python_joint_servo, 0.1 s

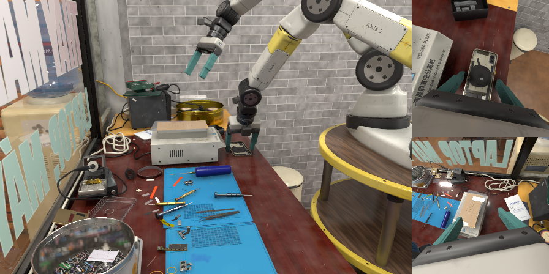R joints 40 25 -9 90 39 54 85, 587 -511 1046, 52 24 -82, 42 -91 0, 96. L joints -59 65 -10 88 52 22 98, 428 -419 768, 0 -41 -91, -100 0 0, 86. Camera 717 689 1221, -13 -93 -34, -99 14 -1
right.servo_j([0.700, 0.433, -0.150, 1.570, 0.688, 0.944, 1.475])
right.gripper.move(0.096)
left.servo_j([-1.030, 1.140, -0.172, 1.537, 0.903, 0.387, 1.714])
left.gripper.move(0.086)

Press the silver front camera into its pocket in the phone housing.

left.servo_j([-1.040, 1.121, -0.185, 1.545, 0.897, 0.401, 1.726])
